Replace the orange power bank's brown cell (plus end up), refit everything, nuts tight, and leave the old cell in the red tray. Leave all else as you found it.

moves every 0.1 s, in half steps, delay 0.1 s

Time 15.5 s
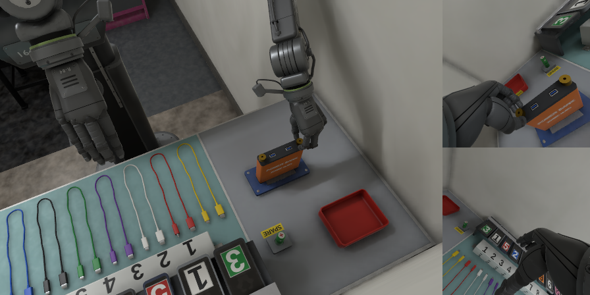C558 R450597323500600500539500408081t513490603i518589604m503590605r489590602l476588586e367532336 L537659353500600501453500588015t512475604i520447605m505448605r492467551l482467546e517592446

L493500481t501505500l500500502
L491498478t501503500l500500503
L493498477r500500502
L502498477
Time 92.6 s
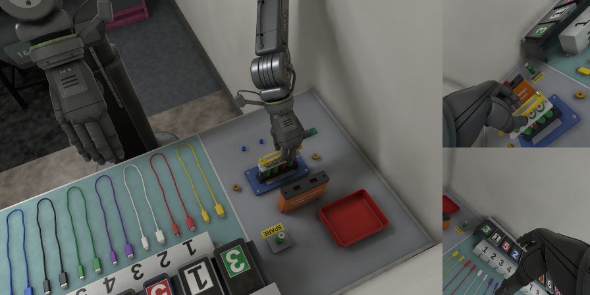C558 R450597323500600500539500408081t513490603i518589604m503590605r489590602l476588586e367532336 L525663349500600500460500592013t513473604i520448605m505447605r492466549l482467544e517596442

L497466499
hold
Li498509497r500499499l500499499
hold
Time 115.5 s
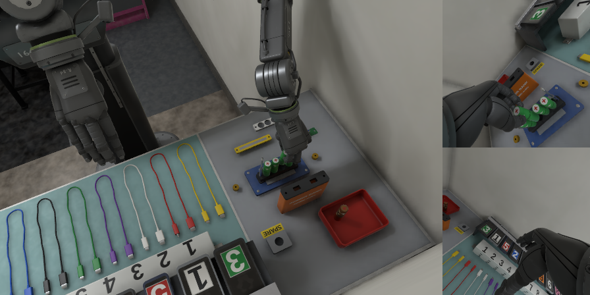C558 R450597323500600500539500408081t513490603i518589604m503590605r489590602l476588586e367532336 L529665349504598518460485590011t513472605i521448606m506449605r491464547l481465543e518598435

L499516498
L500508496
L501504493
L501502493
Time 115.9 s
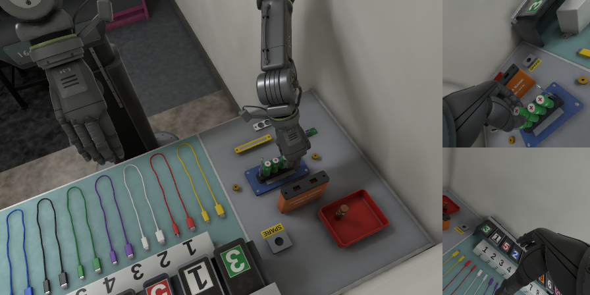C558 R450597323500600500539500408081t513490603i518589604m503590605r489590602l476588586e367532336 L529669348503598519460483590011t513472605i520448606m506449605r491464547l481465543e518600433

L498500501494500496500
L495500507487500493500
L493502513482500491500
L492504515480500492500
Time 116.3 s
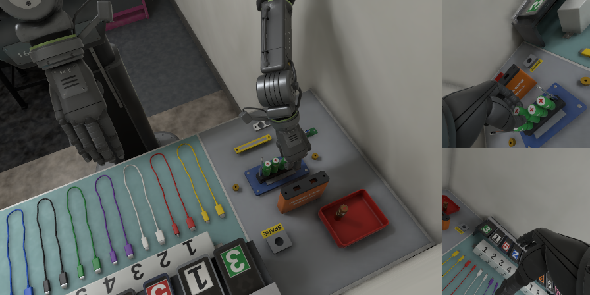C558 R450597323500600500539500408081t513490603i518589604m503590605r489590602l476588586e367532336 L529670348505598517460486590011t513472605i519448606m506449605r491464547l481465543e517600434

L492504515480500492500
L489506514483500493500
hold
hold
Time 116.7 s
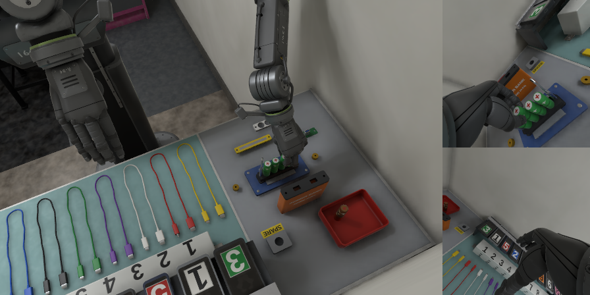C558 R450597323500600500539500408081t513490603i518589604m503590605r489590602l476588586e367532336 L529671350509599506459498591011t513472605i519448606m506449605r491464547l481465543e517599439

L497498504
hold
Lt501487495m499504498
L496498502
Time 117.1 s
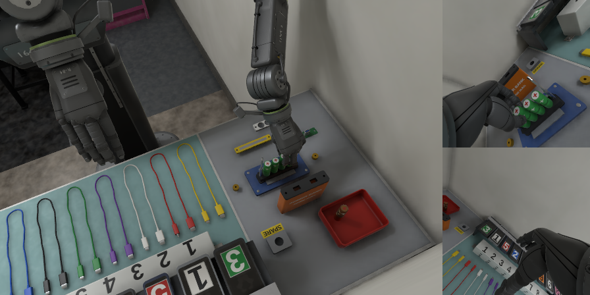C558 R450597323500600500539500408081t513490603i518589604m503590605r489590602l476588586e367532336 L528671350510599504459500591011t513472605i519448606m506449605r491464547l481465543e517599440

L496500502
L496506502
L498508501t500493498i500505498m500502499
Lt500500501i501500500m501500500
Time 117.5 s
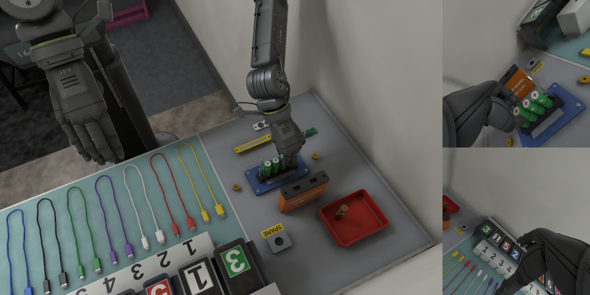C558 R450597323500600500539500408081t513490603i518589604m503590605r489590602l476588586e367532336 L528672350510599504459500591011t513472604i519448606m505450605r491464547l481465543e517599440

L498500501t500501500i500499500m500499500
Lt500501500i499498500m500498500
Lt500502499i499497500m500497500
Lt500503500i499497500m500497500
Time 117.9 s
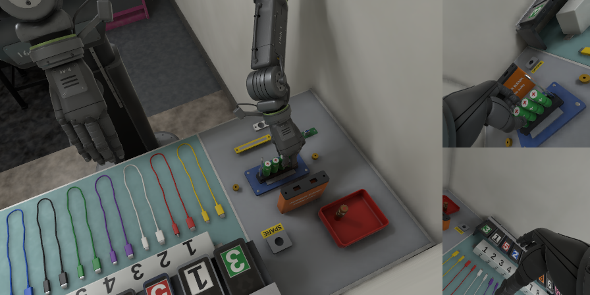C558 R450597323500600500539500408081t513490603i518589604m503590605r489590602l476588586e367532336 L528673350510599504459500591015t512474605i520446606m505448605r491464547l481465543e517599439

Lt500506500i500493500m500493500r500501503l501502502
Li500495499l500501502
Lr500501506l500502505
Li501500500r500501505l500500503
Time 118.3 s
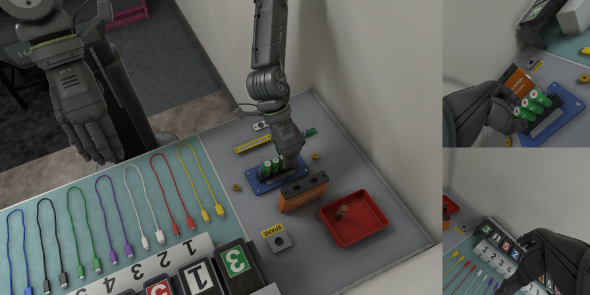C558 R450597323500600500539500408081t513490603i518589604m503590605r489590602l476588586e367532336 L528673350510599504459500591025t512479605i519441606m505442605r491465549l482466544e517599439

L496494502r500500503
L496476502r500500502l501500501
L496452502r500500502l500500501
L496418506
